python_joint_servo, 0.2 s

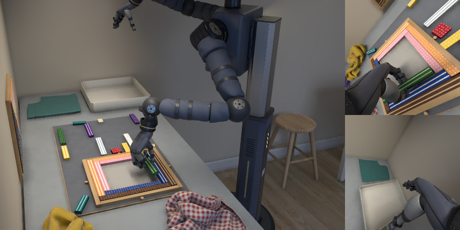R joints 95 12 -71 80 -123 95 -119, 622 4 430, 0 0 -100, 100 0 0, 96, tips 15 -12 123, 21 106 124, 4 106 125, -13 107 122, -28 104 102. L joints -46 25 49 117 36 -82 25, 152 548 54, -32 -22 -92, -56 -74 37, 20, tips 15 -28 125, 24 -63 126, 7 -64 125, -9 -40 63, -21 -40 57. Torso joints 782. Base. Camera -516 1609 804, 43 -81 -40, -88 -47 1
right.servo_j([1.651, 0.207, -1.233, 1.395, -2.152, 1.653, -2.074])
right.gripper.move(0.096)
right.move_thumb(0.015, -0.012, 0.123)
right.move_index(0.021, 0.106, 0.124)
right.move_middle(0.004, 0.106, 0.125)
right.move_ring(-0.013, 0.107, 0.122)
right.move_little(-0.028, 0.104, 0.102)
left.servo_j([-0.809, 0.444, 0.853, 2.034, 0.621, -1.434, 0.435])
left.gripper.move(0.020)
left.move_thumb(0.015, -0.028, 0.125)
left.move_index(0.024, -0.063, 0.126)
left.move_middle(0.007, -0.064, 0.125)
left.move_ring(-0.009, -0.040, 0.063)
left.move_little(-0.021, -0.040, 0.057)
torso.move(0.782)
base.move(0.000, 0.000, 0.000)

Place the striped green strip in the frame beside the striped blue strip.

left.servo_j([-0.796, 0.433, 0.832, 2.014, 0.597, -1.416, 0.445])
left.gripper.move(0.006)
left.move_thumb(0.016, -0.034, 0.124)
left.move_index(0.023, -0.061, 0.125)
left.move_middle(0.006, -0.063, 0.125)
left.move_ring(-0.009, -0.040, 0.064)
left.move_little(-0.021, -0.039, 0.057)
base.move(0.000, 0.000, -0.001)
